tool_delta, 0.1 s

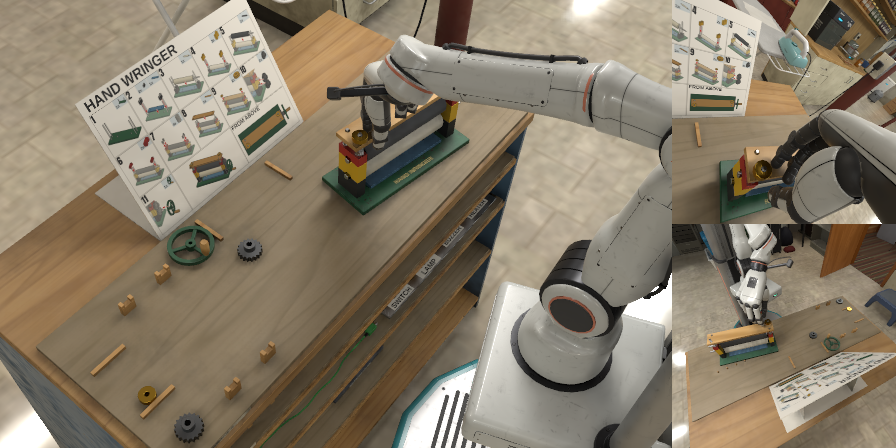R 83 978 996, -1 100 0, -6 0 100, 19, tips 21 50 177, 36 97 181, 9 83 178, -14 57 94, -31 55 85. Camera 1172, 1 78 63, 100 -1 0

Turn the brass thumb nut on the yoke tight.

R505502504500498541507t500500500i503511501m500500500r500500500l500500500
